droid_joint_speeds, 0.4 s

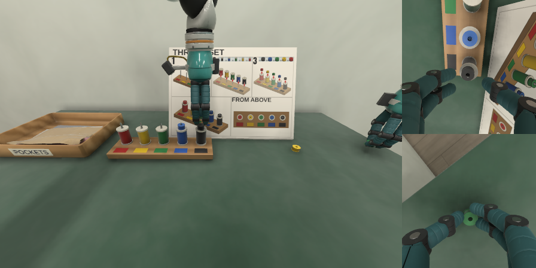R joints 63 60 -53 50 81 -81 -150, 548 -487 32, 1 1 -100, -87 50 -1, 11, tips 0 -15 145, 12 9 146, -12 16 146. L joints 107 28 -103 68 -67 68 57, 529 22 110, -2 -2 -100, 100 4 -2, 35, tips 0 26 146, 12 -25 146, -12 -25 147. Torso joints 481. Base. Head 3 32. Camera 198 5 258, 85 5 -53, 5 -100 0

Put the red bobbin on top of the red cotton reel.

[-0.03, 0.13, -0.07, 0.36, 0.06, -0.01, 0.23, 1.00, 0.000, 0.000, 0.000, 0.000, 0.000, 0.000, 0.000, 0.000, 0.000, 0.05, 0.20, -0.01, 0.26, -0.02, -0.02, 0.05, 0.71, 0.000, 0.004, 0.000, 0.000, 0.000, 0.000, 0.000, -0.003, -0.001, 0.001, 0.000, 0.000, 0.000, 0.00, 0.00]
